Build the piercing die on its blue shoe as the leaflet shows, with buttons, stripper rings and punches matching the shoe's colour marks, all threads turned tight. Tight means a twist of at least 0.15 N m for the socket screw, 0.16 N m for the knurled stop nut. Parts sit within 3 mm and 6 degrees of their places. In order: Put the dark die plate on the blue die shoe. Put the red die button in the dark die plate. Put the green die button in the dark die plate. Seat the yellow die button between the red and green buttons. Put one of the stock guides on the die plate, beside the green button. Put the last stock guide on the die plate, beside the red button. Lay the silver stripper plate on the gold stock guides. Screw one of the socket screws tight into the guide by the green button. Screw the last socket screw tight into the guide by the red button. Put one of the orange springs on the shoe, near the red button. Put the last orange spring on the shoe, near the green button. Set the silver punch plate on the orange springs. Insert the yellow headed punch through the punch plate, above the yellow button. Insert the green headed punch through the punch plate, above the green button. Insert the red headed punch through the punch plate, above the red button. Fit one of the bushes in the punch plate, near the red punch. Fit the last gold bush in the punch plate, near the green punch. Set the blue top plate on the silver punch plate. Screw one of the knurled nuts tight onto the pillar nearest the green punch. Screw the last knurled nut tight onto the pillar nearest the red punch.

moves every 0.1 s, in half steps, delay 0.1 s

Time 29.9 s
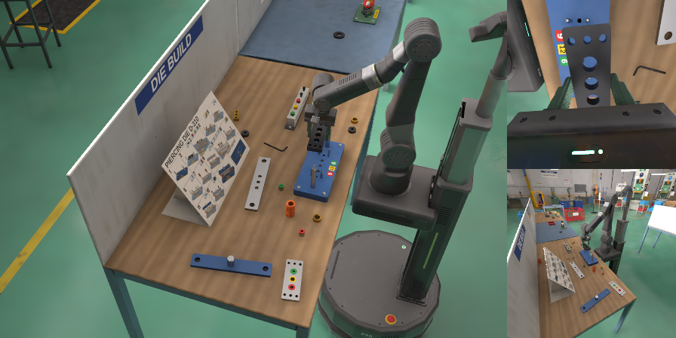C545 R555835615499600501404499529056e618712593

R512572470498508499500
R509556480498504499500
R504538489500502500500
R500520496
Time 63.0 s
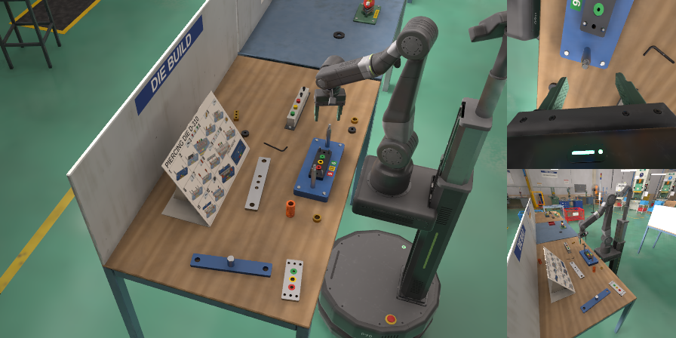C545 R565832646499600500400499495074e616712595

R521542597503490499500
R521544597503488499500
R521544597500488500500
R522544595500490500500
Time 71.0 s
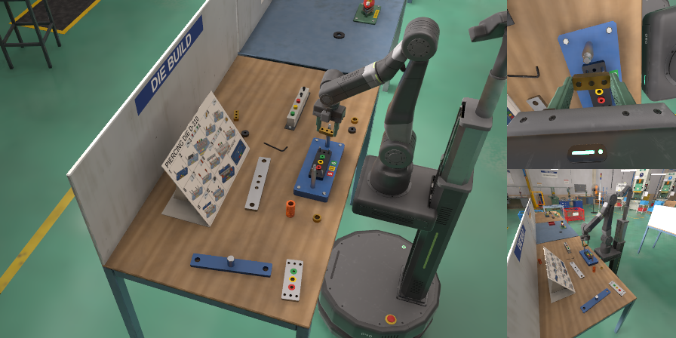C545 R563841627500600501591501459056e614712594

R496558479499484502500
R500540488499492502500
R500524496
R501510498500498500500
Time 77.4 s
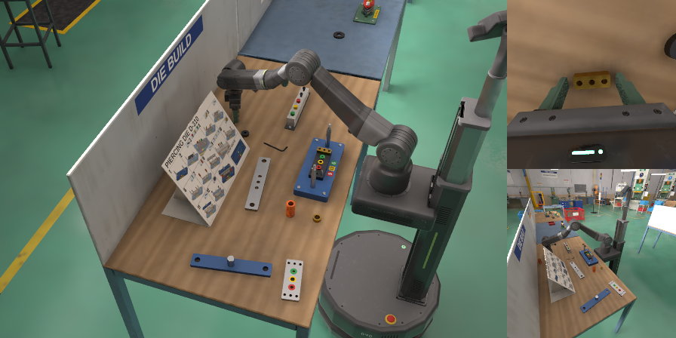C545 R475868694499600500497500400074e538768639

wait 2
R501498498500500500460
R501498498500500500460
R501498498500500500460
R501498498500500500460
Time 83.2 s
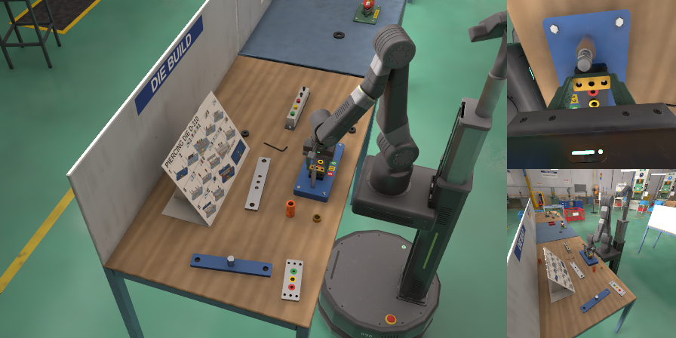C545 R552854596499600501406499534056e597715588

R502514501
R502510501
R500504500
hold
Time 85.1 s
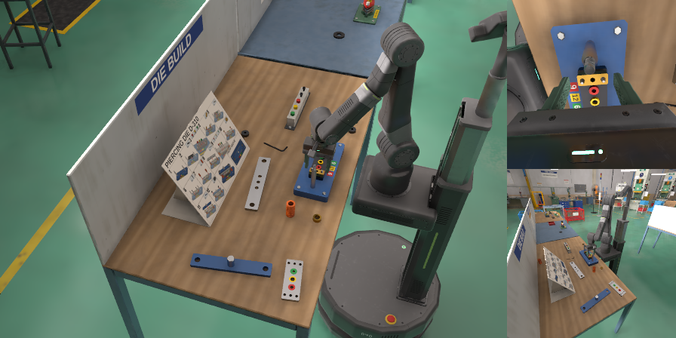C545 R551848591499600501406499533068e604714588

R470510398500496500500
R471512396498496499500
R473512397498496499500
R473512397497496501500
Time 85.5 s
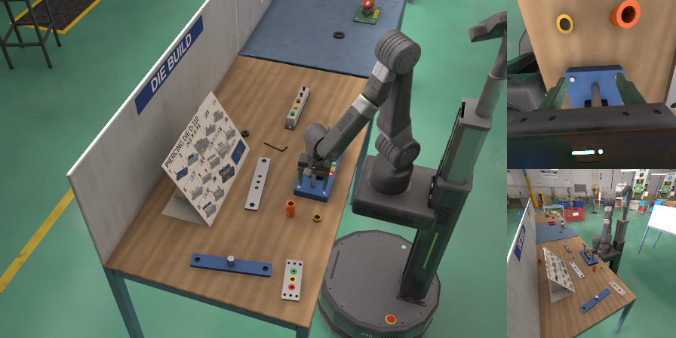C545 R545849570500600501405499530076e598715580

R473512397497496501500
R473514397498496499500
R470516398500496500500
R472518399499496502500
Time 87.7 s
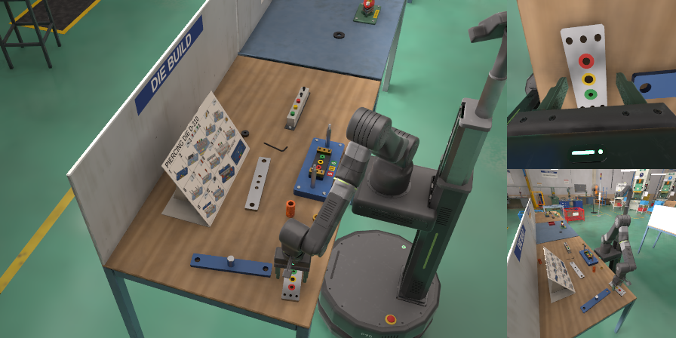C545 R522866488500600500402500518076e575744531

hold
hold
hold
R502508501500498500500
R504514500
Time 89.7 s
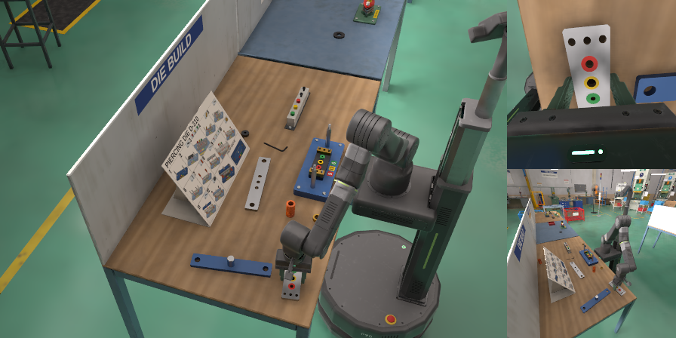C545 R523867488500600501401500517056e575744530

R520436571
R524440587500504500500
R527450594
R528454596500504500500
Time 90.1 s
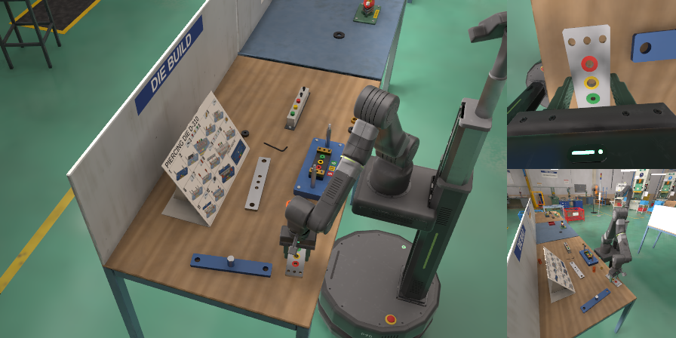C545 R528854507499600500402499519056e582730546

R528452596500504500500
R528452596503504499500
R528454596503504499500
R527454595500504500500
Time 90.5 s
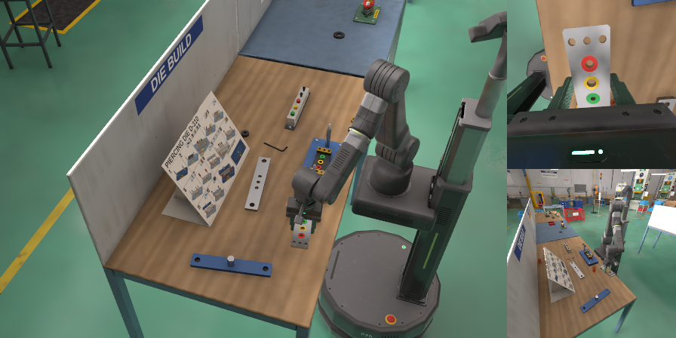C545 R533846525499600500402499522056e589723558

R527452595500504500500
R528452596500504500500
R528454596500504500500
R528454596500504500500
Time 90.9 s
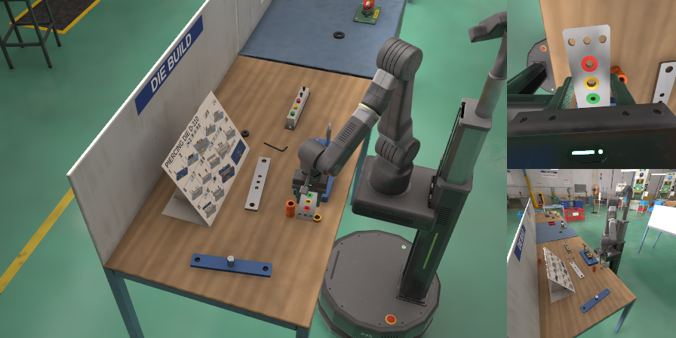C545 R540835548499600500403499525056e603715578

R527460598502504501500
R528472601503504499500
R527484603501504498500
R529492604500506500500
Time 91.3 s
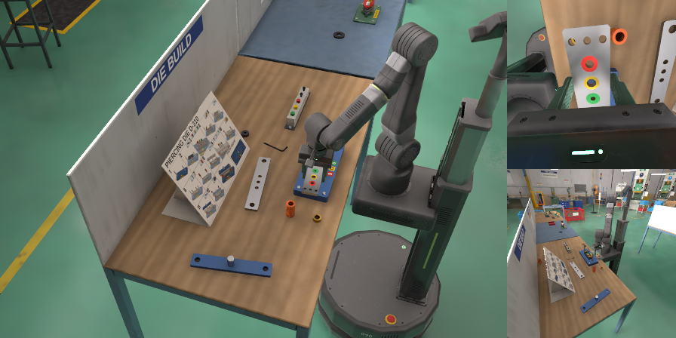C545 R545830567499600500404499527056e613713587

R530494606
R530496606503504499500
R528496605503504499500
R527496603500504500500
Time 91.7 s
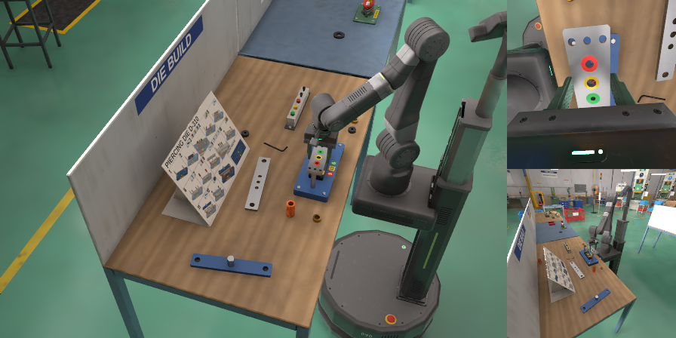C545 R552829590499600500405499531056e623712593

R525518590500504500500
R517558567503504499500
R509580544
R505576528
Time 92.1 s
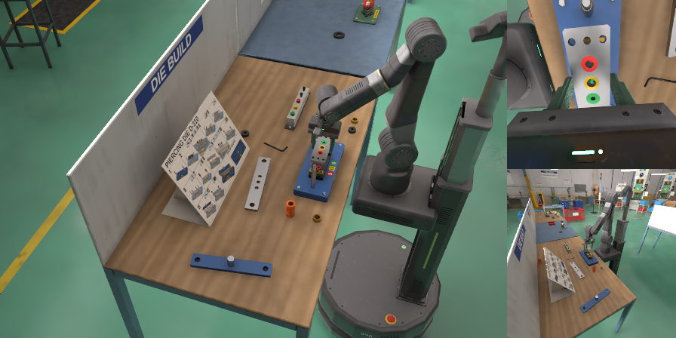C545 R557840608499600500406499533056e616712592

R504558518
R501540510
R502524504
hold
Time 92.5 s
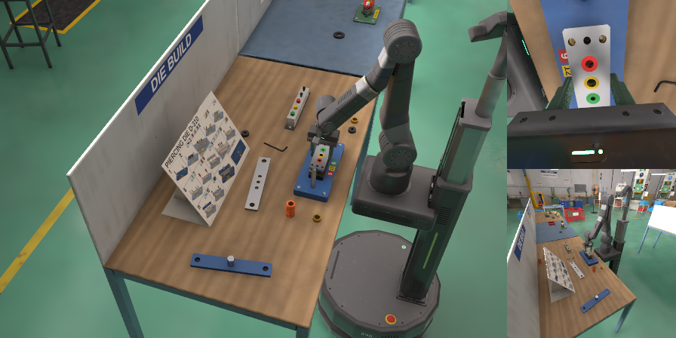C545 R557850611500600501406499533056e605713593

hold
hold
R500496500
R500498500
R500502500
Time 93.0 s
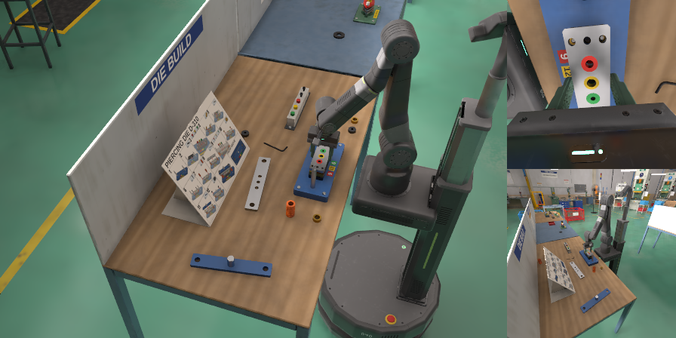C545 R557851611500600501406499533056e603714593

R500504500
R500504500500502500500
R502504501
R503506499
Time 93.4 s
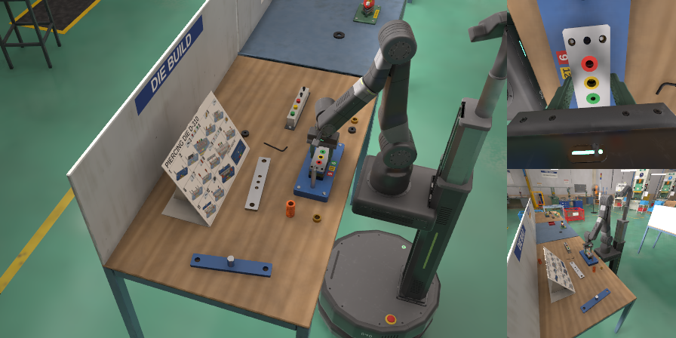C545 R557852611500600501406499534056e600714593

R500504500
R500500500
hold
hold
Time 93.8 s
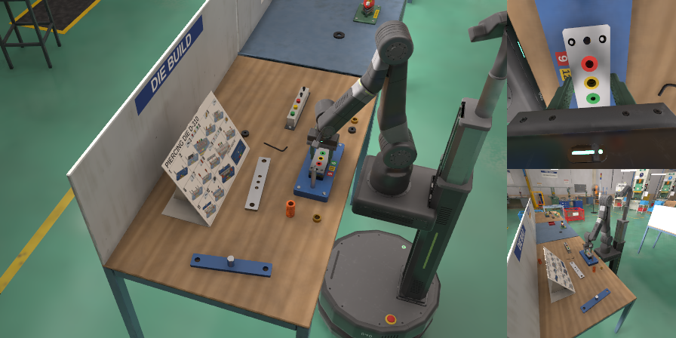C545 R557854611500600501406500534056e599714593

hold
hold
R500498500
hold
hold
R500502500499500502512
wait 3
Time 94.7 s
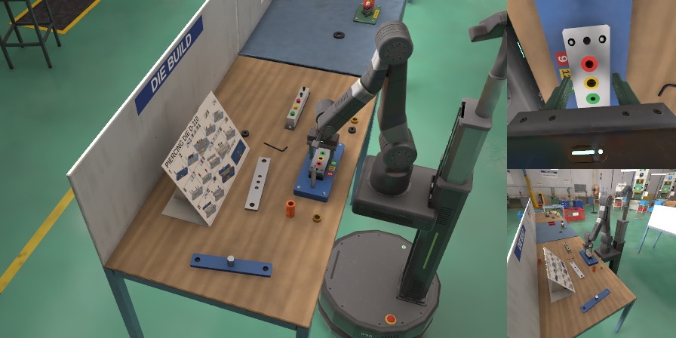C545 R557854611500600500406499534068e599714593

R500488500
R500470500
R501452510500494500461
R501442526500482500500
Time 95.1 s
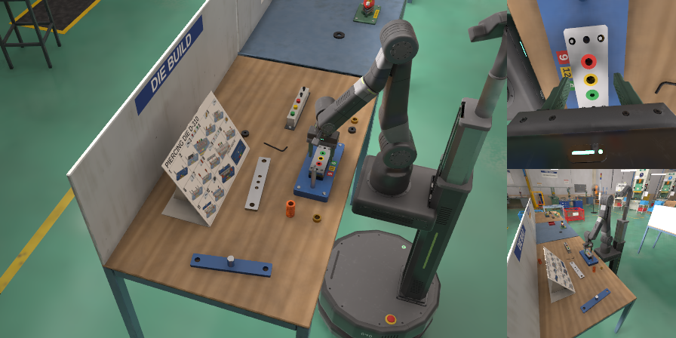C545 R557848611499600500405499532068e606713593

R500442541500472500500
R497450551501466498500
R496456555501464498500
R498458556500464500500
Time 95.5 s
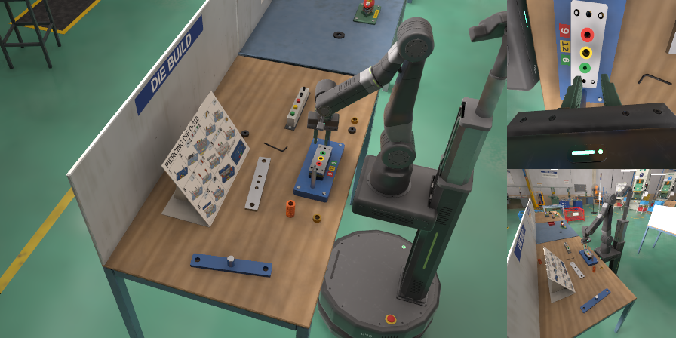C545 R556838620499600500401499512029e614712593

R498462556502464501500
R496470555503464499500
R496482555501462498500
R496494555500462500500
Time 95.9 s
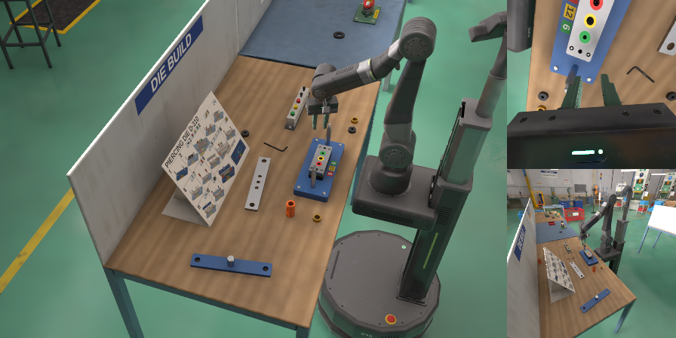C545 R556830634499600500402499481029e615712594

R496502555500464500500
R498508556503464499500
R498510556503462499500
R497512554500462500500
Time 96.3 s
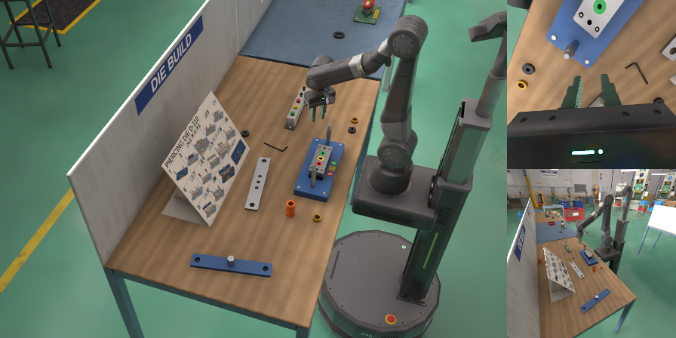C545 R555831645499600500409500458029e610713598

R497512554500464500500
R498512556503464499500
R498512556503464499500
R497512554502464501500
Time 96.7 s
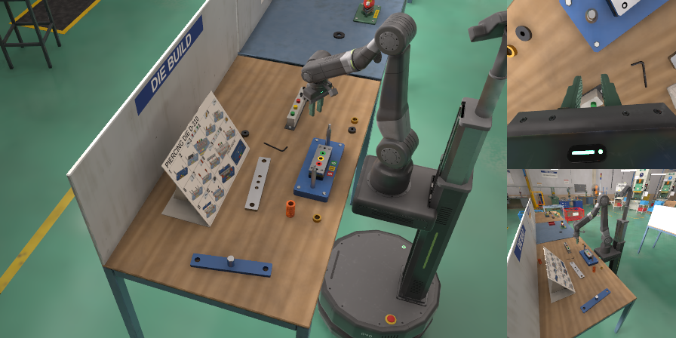C545 R554834659500600500427500432029e601715606

R497512554500464500500
R497512554500464500500
R496512555502462501500
R499512555502462501500
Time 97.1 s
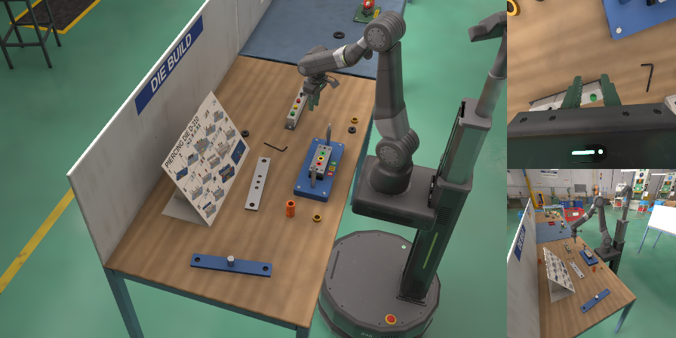C545 R554837671499600500449499414029e595718614

R499512555501464498500
R497512554501464498500
R497512554502464501500
R497512554502464501500
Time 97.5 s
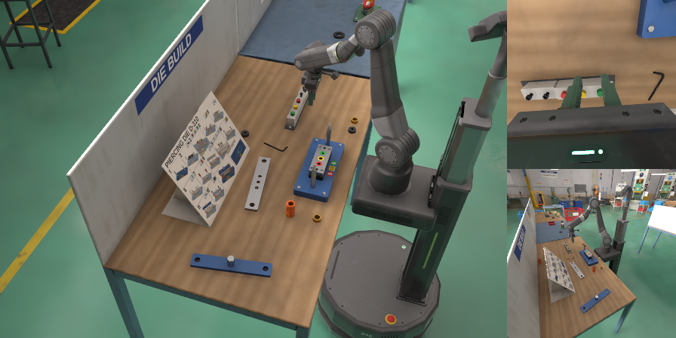C545 R553840682500600500471500404029e591720621

R497512554502464501500
R497512554500464500500
R499510555500464500500
R499510555503464499500
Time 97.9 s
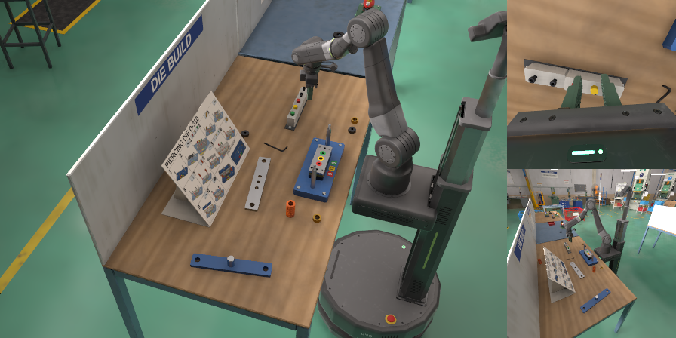C545 R552843696499600499502499400029e586726632

R498512552503462499500
R498512552500462500500
R497512554500464500500
R499510555502464501500
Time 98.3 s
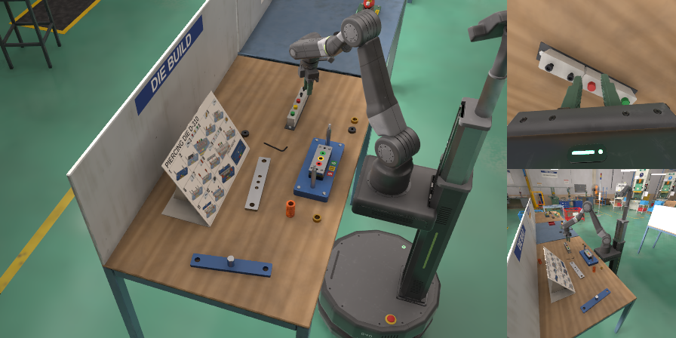C545 R552846708500600500530500405029e583731641

R498510552502464501500
R498510552502464501500
R498512549502466501500
R499512543502470501500
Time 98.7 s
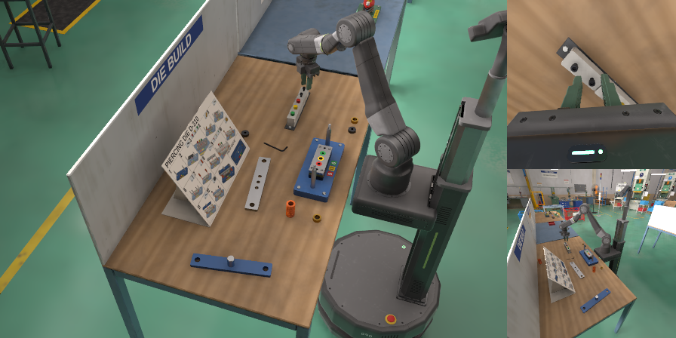C545 R551848719499600500552500415029e581736647

R500516532501478498500
R501522519501486498500
R500520509502492501500
hold
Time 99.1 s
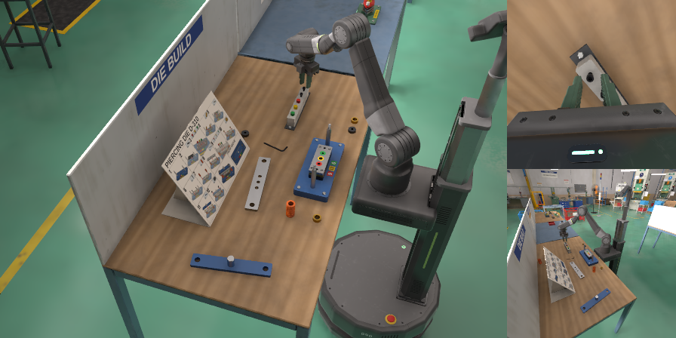C545 R551853725500600500565500424029e579741653

hold
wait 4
R500496496
hold
hold
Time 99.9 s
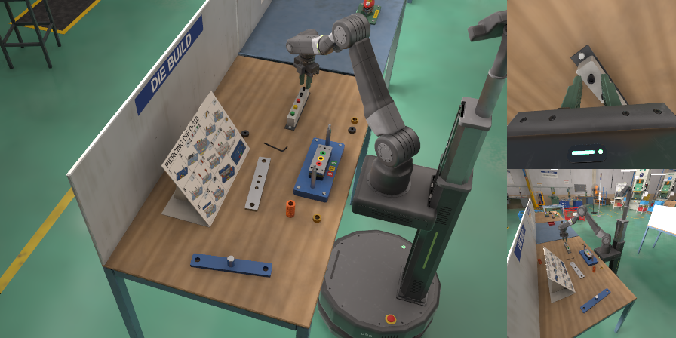C545 R551853725499600501565501424029e579742654

hold
R499510497
R497520498
R497518498
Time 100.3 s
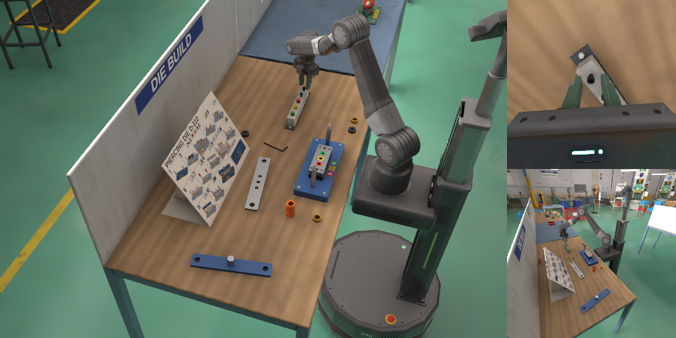C545 R550856725499600501565501424029e578743655

R498510496
hold
R501500498
hold
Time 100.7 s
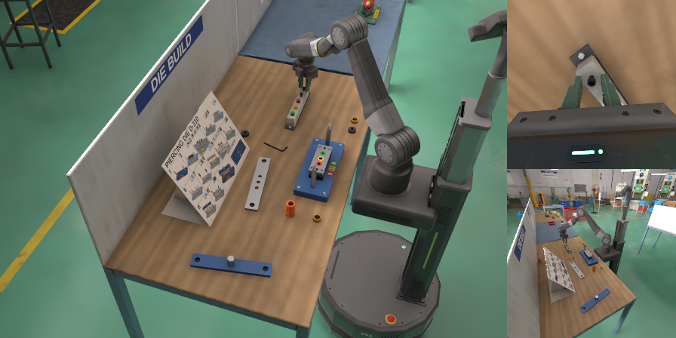C545 R550857725499600501565501424029e578743655

hold
R501498498500500500471
hold
hold
hold
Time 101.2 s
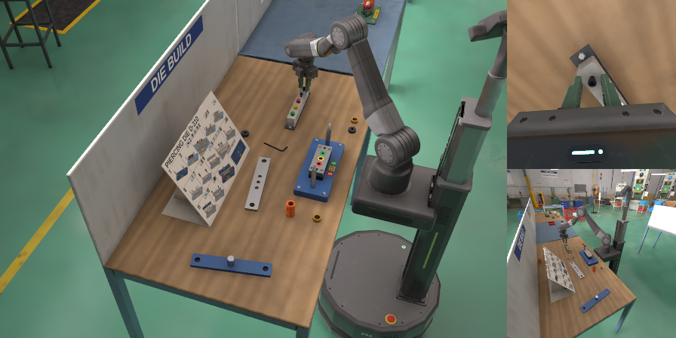C545 R550857725499600500565501424021e578744655

hold
hold
R502494497
R502480497
R502462497
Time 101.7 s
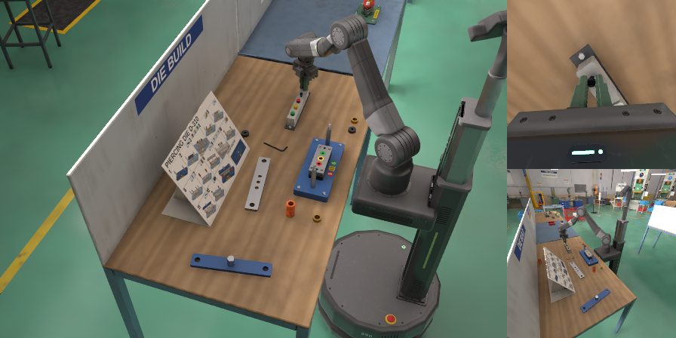C545 R550857725499600500565501424012e578743655

R501442498
R501432494500498500500
R505438464500488500500
R508448433500476500500
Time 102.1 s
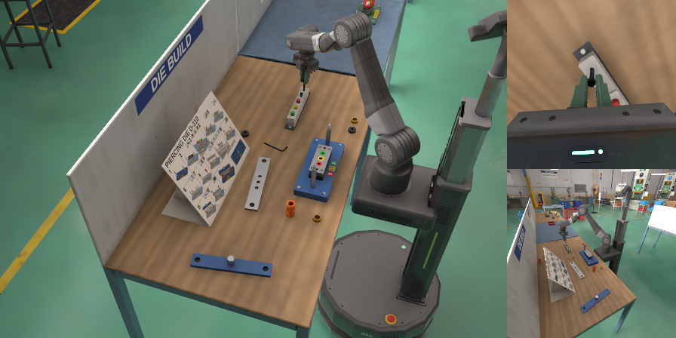C545 R550844724499600501566501425012e582736648

R512460410500468500500
R513472399500464500500
R513478395500462500500
R513478395498462499500
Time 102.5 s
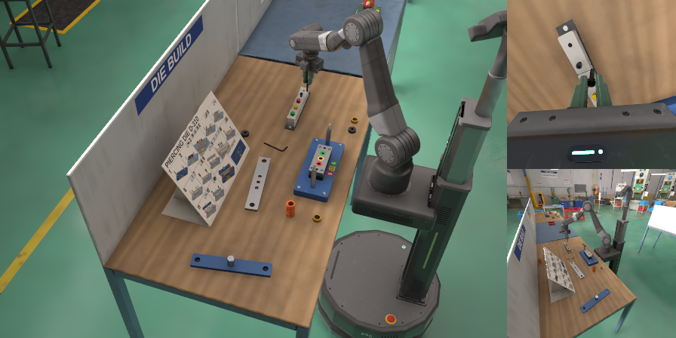C545 R552837707499600501581501441012e586728637

R515476396498462499500
R512476397500462500500
R513476395500462500500
R513478395500462500500
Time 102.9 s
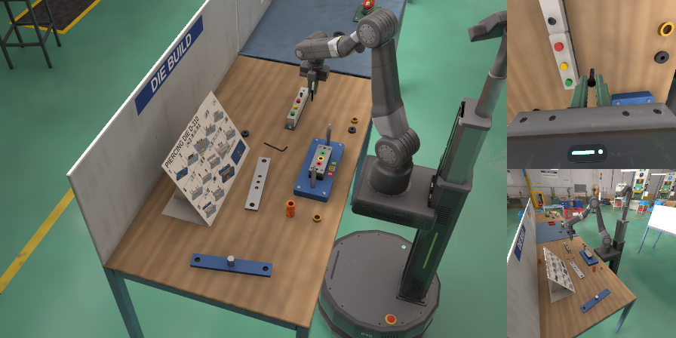C545 R555832682499600501595501470012e596718616

R512478397498462499500
R512476397498462499500
R512478397500462500500
R514478398500462500500
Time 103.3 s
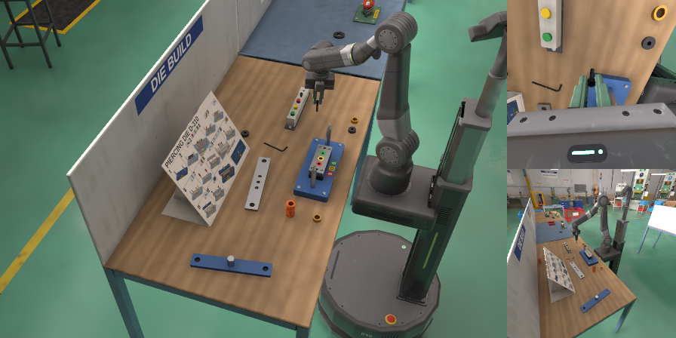C545 R558827659500600501600500499012e609713601

R512478397498462499500
R511484398498464499500
R511514407497466501500
R509546420497470501500
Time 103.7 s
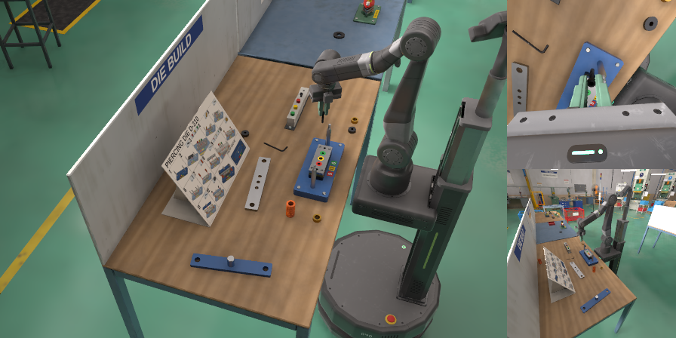C545 R561824637500600501596500527012e622712592

R505560438498478499500
R503560458500484500500
R502548476
R500534488499496502500
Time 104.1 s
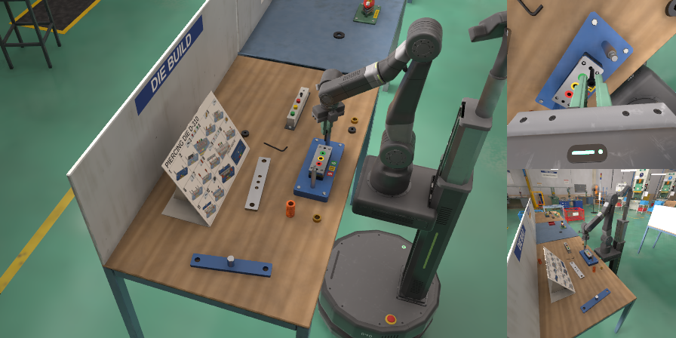C545 R562835626500600501591500541012e620712593

R500516496
hold
hold
R500500500
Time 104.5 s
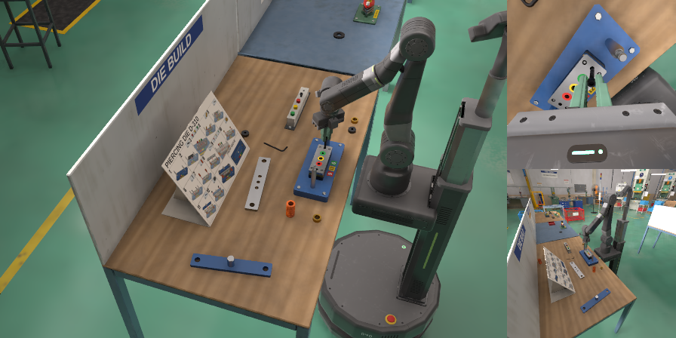C545 R562840624499600500590501543012e616712593

hold
R499502502
R501502503
R501506503
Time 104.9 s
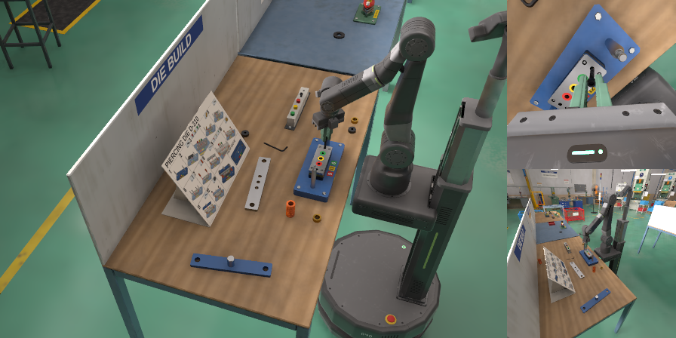C545 R562840625499600500590501543012e616712594

R500512500
R500520500
R500526500
R500530500
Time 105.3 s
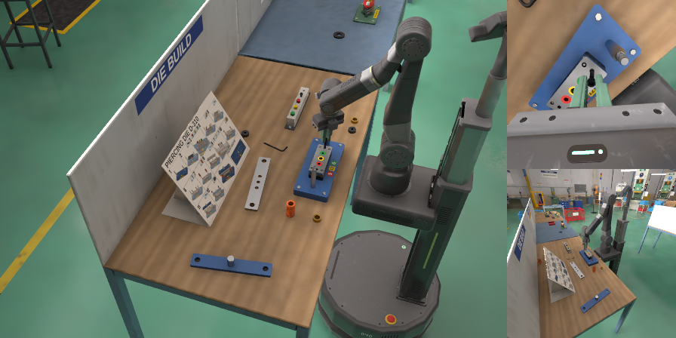C545 R562844625499600500590501543012e611713595

R500530500
R500526500
R500520500
R500512500
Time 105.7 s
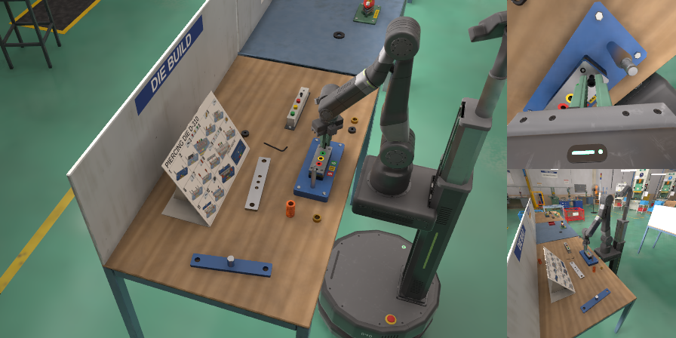C545 R562849625499600500590501543012e605713596

R500508500
R500504500
hold
hold
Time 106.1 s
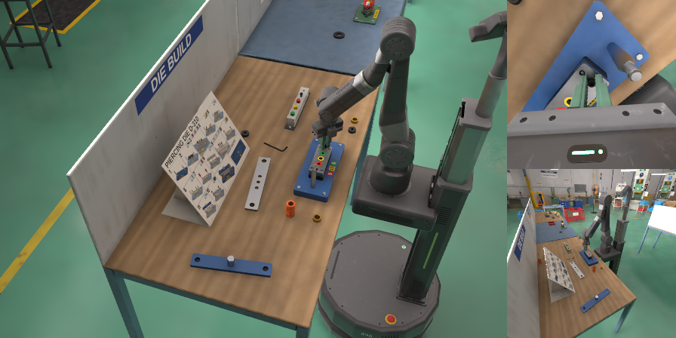C545 R562851625499600500590501543012e603714597

R500502500500544500500
R500502500500588500500
R498502499500604500500
R498502499500606500500
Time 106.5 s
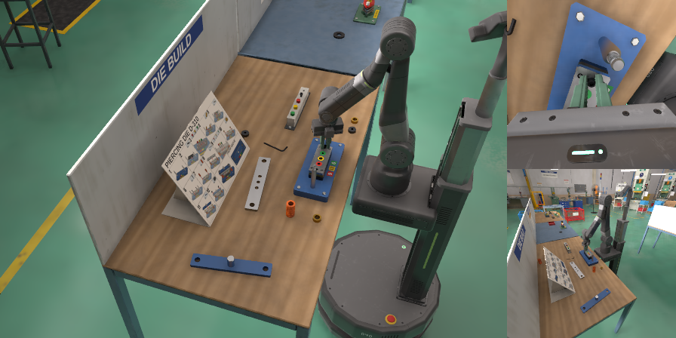C545 R562851625499600501600501502012e603714597

R498502499499608502500
R498502499499608502500
R498502499497606501500
R498502499497606501500
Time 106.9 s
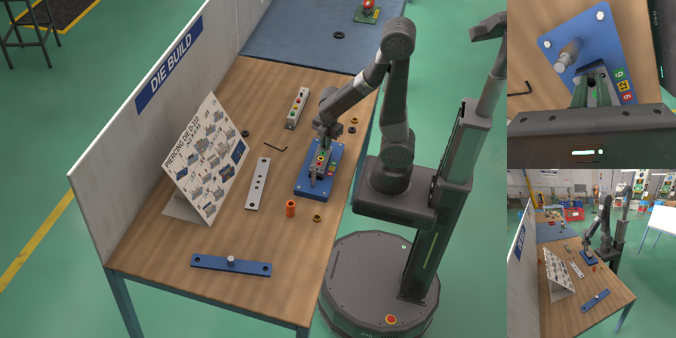C545 R562851625499600500564501423012e603714597

R498502499500608500500
R497502501500608500500
R497502501499606502500
R497502501499606502500
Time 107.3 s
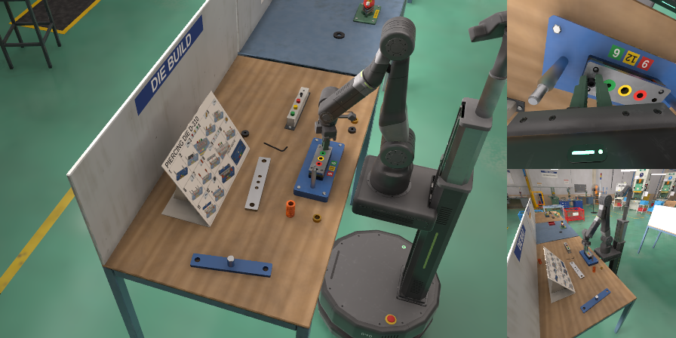C545 R562851625500600500499500400012e602714597

R497500501499608502500
R497500501499608502500
R497500501499606502500
R497500501499606502500
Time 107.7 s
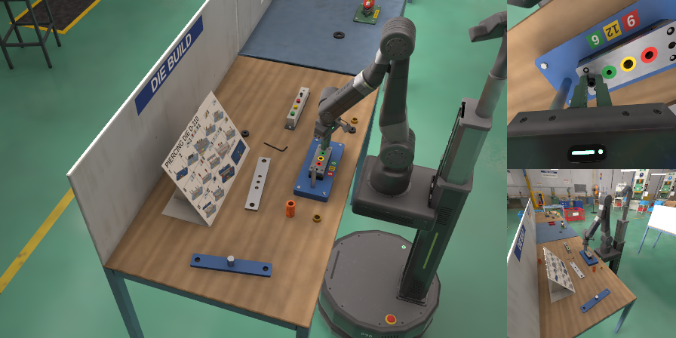C545 R562851625500600501427500431012e602714597

R497500501499606502500
R497500501499608502500
R499500502499608502500
R499500502499606502500
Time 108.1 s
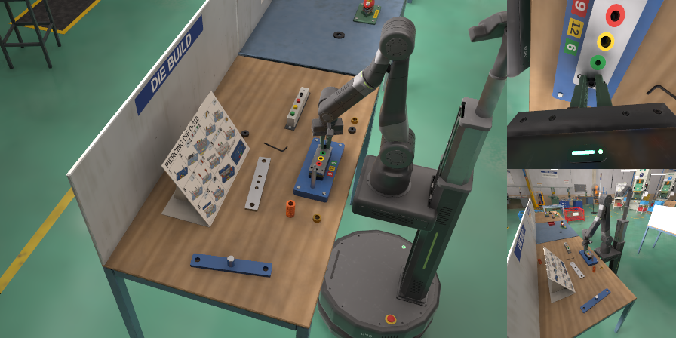C545 R562851625500600500400500504012e602714597

R499500502500606500500
R499500502500608500500
R499500502500608500500
R499500502500606500500
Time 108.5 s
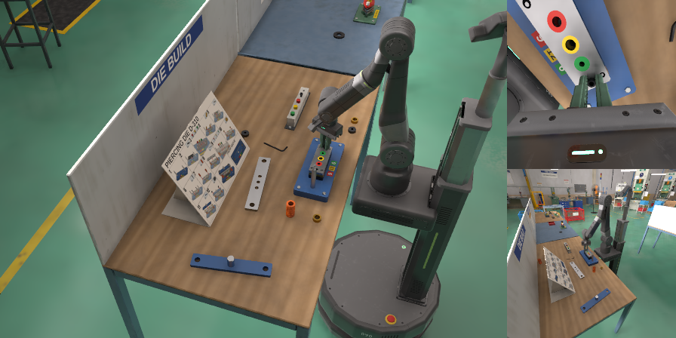C545 R562851625500600500441500581012e602714597

R499500502499606502500
R499500502499600502510
R500500500500562500500
R500500500500522500500
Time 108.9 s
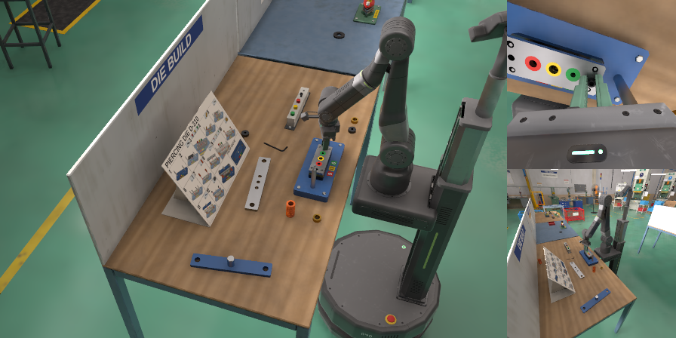C545 R562851625499600500501500600012e602714597

hold
hold
hold
R500500500500498500500
R500500500500484500500
